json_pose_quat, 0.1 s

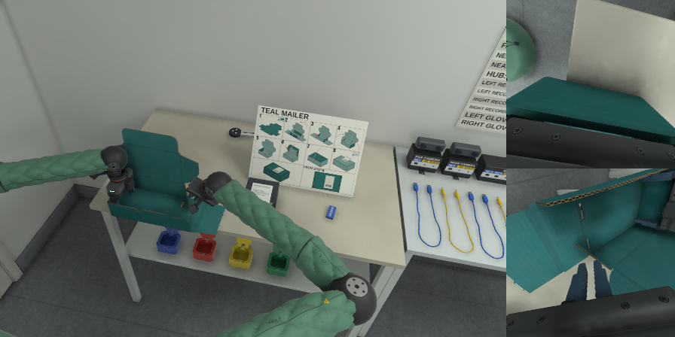R 772 -157 890, 35 55 -76, -5 82 57, 12. L 758 109 815, 0 0 -100, 100 -1 0, 100. Base. Camera -79 -495 1891, 72 11 -69, 20 -98 5
{"right": {"position": [0.772, -0.157, 0.890], "rotation": [0.176, 0.032, 0.937, 0.299], "gripper": 0.012}, "left": {"position": [0.758, 0.109, 0.815], "rotation": [0.000, 0.711, 0.703, 0.000], "gripper": 0.100}, "base": [0.000, 0.000, 0.000]}

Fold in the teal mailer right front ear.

{"right": {"position": [0.789, -0.170, 0.850], "rotation": [0.173, 0.011, 0.906, 0.387]}, "left": {"position": [0.758, 0.109, 0.803], "rotation": [0.001, 0.711, 0.704, -0.001]}, "base": [0.000, 0.000, 0.001]}
